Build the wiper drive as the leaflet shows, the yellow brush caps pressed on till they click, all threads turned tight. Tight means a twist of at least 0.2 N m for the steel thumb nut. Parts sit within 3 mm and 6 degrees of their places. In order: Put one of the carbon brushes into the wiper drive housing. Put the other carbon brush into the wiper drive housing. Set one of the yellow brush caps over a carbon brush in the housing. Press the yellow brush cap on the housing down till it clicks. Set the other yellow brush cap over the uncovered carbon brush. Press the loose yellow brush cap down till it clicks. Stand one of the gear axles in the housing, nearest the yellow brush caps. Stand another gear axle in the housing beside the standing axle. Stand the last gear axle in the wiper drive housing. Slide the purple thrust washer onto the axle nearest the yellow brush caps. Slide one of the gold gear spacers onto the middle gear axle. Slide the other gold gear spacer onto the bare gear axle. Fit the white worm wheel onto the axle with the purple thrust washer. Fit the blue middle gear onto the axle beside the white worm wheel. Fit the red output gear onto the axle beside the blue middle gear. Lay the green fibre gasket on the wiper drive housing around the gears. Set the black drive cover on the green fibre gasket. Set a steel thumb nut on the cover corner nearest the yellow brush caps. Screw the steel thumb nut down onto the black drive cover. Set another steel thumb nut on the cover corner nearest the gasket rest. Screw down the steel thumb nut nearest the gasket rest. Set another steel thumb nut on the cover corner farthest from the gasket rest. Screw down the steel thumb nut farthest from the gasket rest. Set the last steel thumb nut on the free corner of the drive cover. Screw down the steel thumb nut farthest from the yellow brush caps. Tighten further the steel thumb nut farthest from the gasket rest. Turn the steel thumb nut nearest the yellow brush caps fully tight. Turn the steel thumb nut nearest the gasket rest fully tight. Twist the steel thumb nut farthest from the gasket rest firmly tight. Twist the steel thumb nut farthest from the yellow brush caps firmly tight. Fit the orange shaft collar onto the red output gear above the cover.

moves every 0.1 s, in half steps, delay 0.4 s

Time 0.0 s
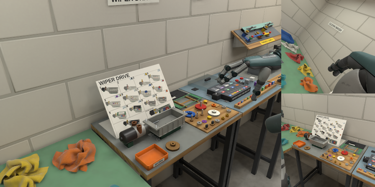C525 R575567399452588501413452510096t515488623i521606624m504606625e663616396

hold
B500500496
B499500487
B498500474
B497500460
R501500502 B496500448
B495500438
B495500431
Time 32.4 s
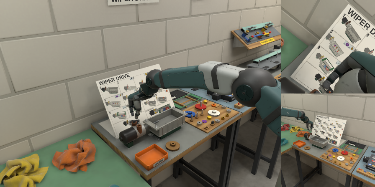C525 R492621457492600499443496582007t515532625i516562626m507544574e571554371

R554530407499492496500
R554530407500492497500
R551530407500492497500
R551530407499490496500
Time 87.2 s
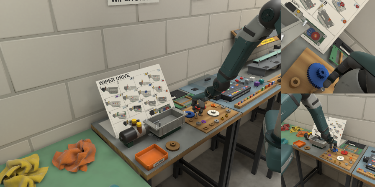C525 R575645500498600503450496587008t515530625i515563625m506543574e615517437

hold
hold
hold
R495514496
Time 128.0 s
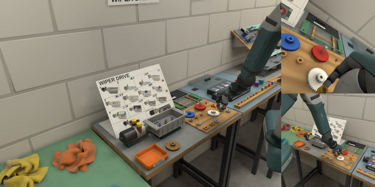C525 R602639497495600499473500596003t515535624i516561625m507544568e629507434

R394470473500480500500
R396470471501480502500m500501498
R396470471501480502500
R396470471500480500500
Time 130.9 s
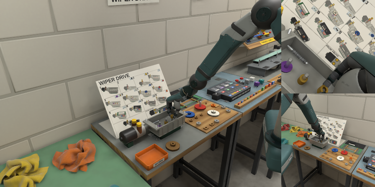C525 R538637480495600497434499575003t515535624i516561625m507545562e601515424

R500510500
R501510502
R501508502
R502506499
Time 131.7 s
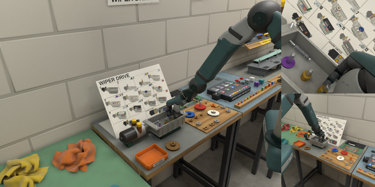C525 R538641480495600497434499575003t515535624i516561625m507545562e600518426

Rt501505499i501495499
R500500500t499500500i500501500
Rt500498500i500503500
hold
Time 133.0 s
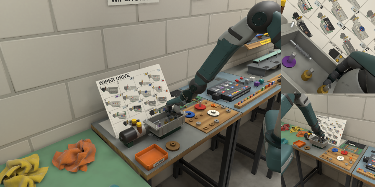C525 R538642480495600497434499575008t515531624i516564625m507543566e600518426

R581488538500514497500m499501504
R593518544500516497500
R597528546502516499500m500501501
R597530546503516498500m500501501
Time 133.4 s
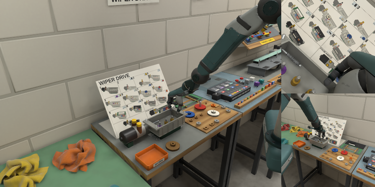C525 R541628481495600497435499576016t515525624i516569625m507542571e606510422

R597530546503516498500
R597532546500518497500
R599532545500518497500
R599532545500518497500
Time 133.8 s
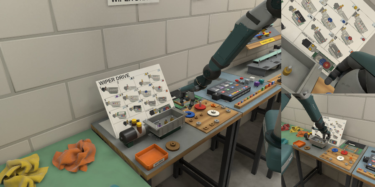C525 R556628488496600498443500582019t515523624i515571625m506543574e613507425

R599532545503518498500
R592530542503516498500
R581526538500514497500
R557518525500510497500
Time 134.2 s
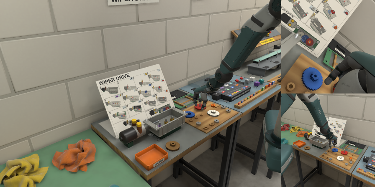C525 R578635499497600500455499589020t515523624i515571625m506543574e620510432

R528506512
hold
hold
R503502500
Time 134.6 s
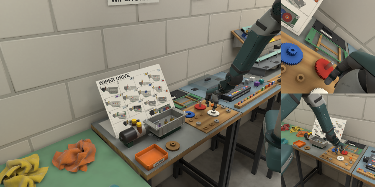C525 R596642507499600501465499594020t515523624i515571625m506543574e626513439

R503514500
R503524500t500504500i500495500
R501528502
R500526500t500504500i500495500
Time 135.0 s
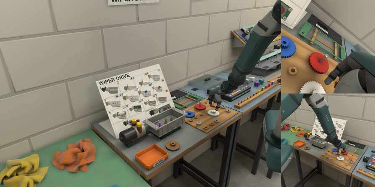C525 R600642509500600501467499594020t515523624i515571625m506543574e628514440

R500516500t500503500i500495500
R500506500t500503500i500495500
Rt500503500i501495500
Rt500504500i501495500
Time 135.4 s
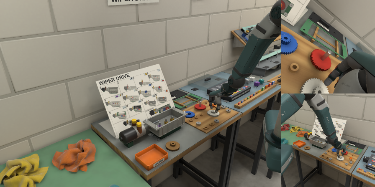C525 R600646509500600501467499594015t515526624i515568625m506543574e627517442

Rt500499500i501495500
Rt500503499i500496499
R499496498t501509498i501491497m500500497
R498466497t501516496i502487495
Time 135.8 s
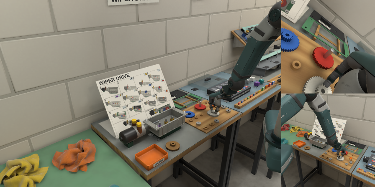C525 R600648509500600501467499594010t515528624i515562626m506544574e627518443

R489434495500498500500t501516495i502487495m500500497
R462424481500492500500t501517495i502485495m500500497
R432434463500484500500t502516495m500500497
R410450454500480500500m500500497
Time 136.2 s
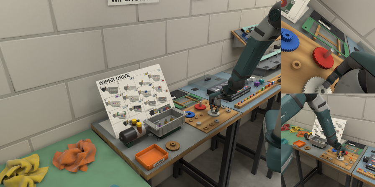C525 R600648509500600501467499594008t515529624i516560625m506544574e627518443

R402462449500478500500m500500497
R398468447500476500500
R397470446500476500500m500500497
R394470445498478501500
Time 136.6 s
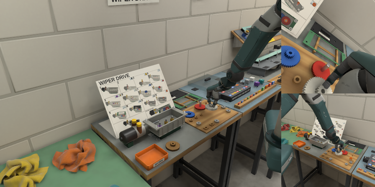C525 R593635505499600501462499592007t515530624i516559625m506544570e626509434

R394468445498478501500m500500497
R397468446500478500500
R396470444500478500500
R396470444500478500500m500501498
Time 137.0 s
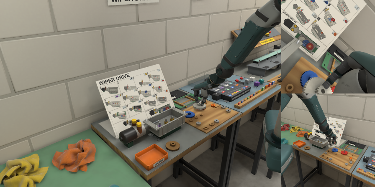C525 R576628496500600502449498586007t515531624i516559626m506544567e619505426

R396470444500478500500
R396470444500480500500
R399478445501480502500
R409508449501482502500
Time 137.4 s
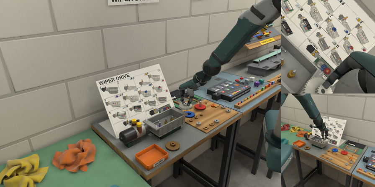C525 R552621484499600501434499575007t515531624i516560626m506544564e613504420

R424540459500486500500
R453566475
R482574488
R498550494501500502500
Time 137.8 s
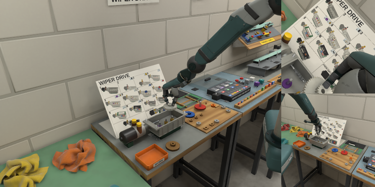C525 R531616473499600501423499564007t515531624i516560626m506545563e606505414

R500518497501500502500
hold
hold
hold
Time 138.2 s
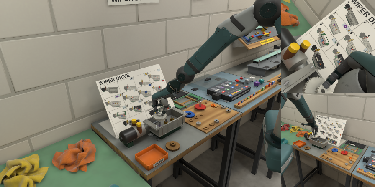C525 R520627468500600501419499559007t515531624i516560626m506545563e597513416

R501502502
R501506502
R501508502
R500510500t504515496
R500510500
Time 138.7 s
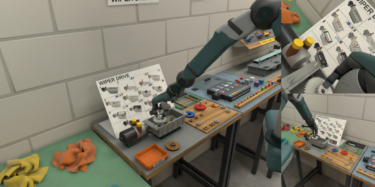C525 R520630467499600501419499559007t515531624i516560626m506545563e596514417

R502510499
R502510499
R500512500
R500512500t501515495
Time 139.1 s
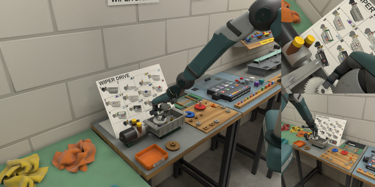C525 R520632468499600501419499559007t516530624i516559626m506545563e596515417

R500510500
R500498500
hold
hold
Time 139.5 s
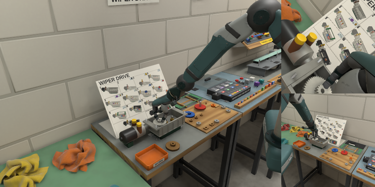C525 R520634468499600501419499559007t517530624i516559626m506545563e595517418

hold
hold
hold
R502482499t500515496
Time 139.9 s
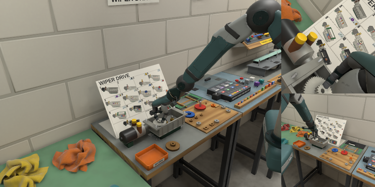C525 R520634468499600501419499559007t517531624i516559626m506545563e595517418

R502468499
R502474499
hold
hold
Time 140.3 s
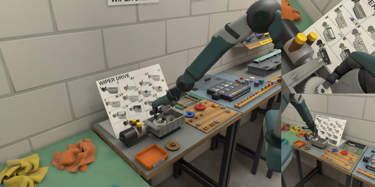C525 R520634468499600501419499559007t517531624i516559626m506545563e595517418

hold
hold
R500502500
R498506501
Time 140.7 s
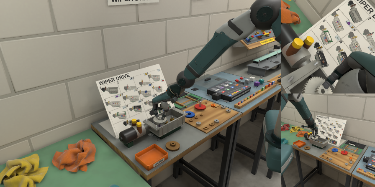C525 R521630467499600501419499559007t515530624i516559626m506545563e596514417

R498508501
R500508500
R500510500
R500510500
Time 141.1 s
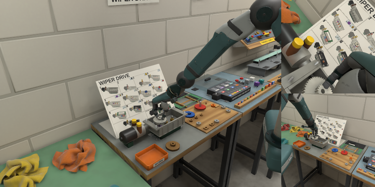C525 R520630467499600501419499559007t515530624i516559626m506545563e596515417

R500510500
R502510499
R502510499
R500510500
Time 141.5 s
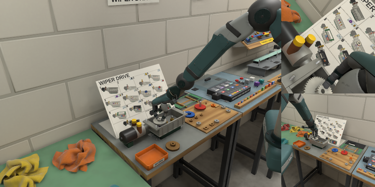C525 R520632468499600501419499559007t515530624i516559626m506545563e595516417

R500510500
R500510500
R500510500
R500512500
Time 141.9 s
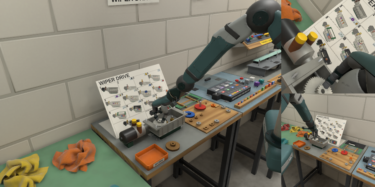C525 R520635468499600501419499559007t515530624i516559626m506545563e594517418

R502512499
R500508500
R500504500
hold
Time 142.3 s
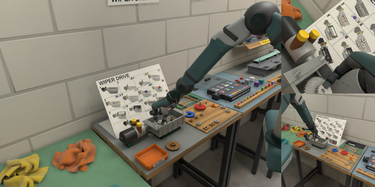C525 R520637468499600501419499559007t515530624i516559626m506545563e594518419

hold
Rt501508498i501492498
Rt501500500i500499500
Rt500498500i500502500
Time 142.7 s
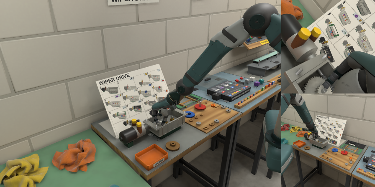C525 R520638468499600501419498559008t515530624i515560626m506545562e593520419

Rt500496500i500504500
Rt500494500i499508500m500500502
Rt500494500i499509499m500497504
Rt500495500i499508499m500499505
Rt500496500m500499508
Rt501500500i500503500m500500508
Rt501507499i501495499m500500505
R510488507501502502500t501513498i502488498m500501499
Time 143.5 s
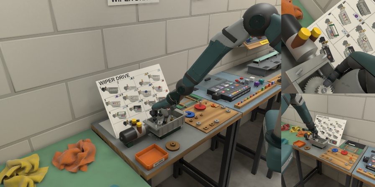C525 R520638468499600501419499559016t515525624i515567625m506544564e593520419

R522468521501506502500t501517496i502484497m500500497
R542456539500512500500t499494501i499505501m500500502
R561462555499516498500m500500502
R572470566500518500500i499511502m500500502
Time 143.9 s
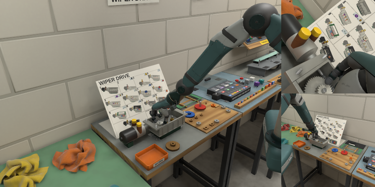C525 R520639468499600501419499559018t515524624i515571625m506543573e593520419

R577476570500518500500t500495501m500500501
R580476571500520500500
R580476571499520498500
R578478572499520498500
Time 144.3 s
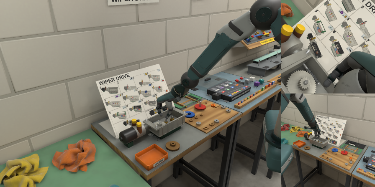C525 R528631475499600501424498564013t515528624i515567625m507543573e599514420

R578478572500518500500
R580486571500518500500
R580500571500518500500
R566530561500516500500
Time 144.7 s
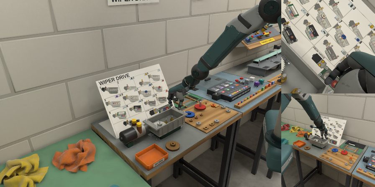C525 R544627489499600501433499575020t515523625i515571625m507543574e607510424

R544566540500510500500
R522586521
R509584506
R504560502
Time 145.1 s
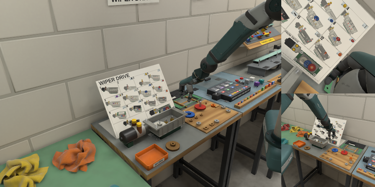C525 R560624503499600501444499583020t515523625i515571625m507543574e615510429

R503528500500500500500
R502506499
hold
hold
